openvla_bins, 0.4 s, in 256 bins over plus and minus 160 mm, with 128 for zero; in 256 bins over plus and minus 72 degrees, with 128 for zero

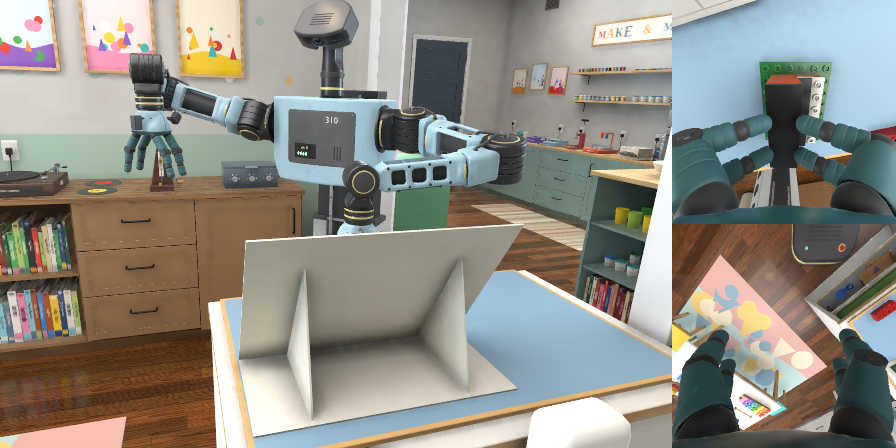R -425 -130 1095, -3 96 28, 91 14 -39, 112, tips 19 -66 131, 19 66 131, -19 66 131, -19 -66 131. L 41 124 978, -3 96 27, -100 -2 -6, 20, tips 19 18 108, 19 -18 109, -19 -18 109, -19 18 108. Base. Camera 460, 3 -96 -27

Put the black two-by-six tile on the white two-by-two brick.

128 128 128 128 128 128 255 128 128 128 128 128 128 128 128 128 128 128 128 128 138 131 128 128 128 12 128 128 128 128 128 128 128 128 128 128 128 128 128 128 128
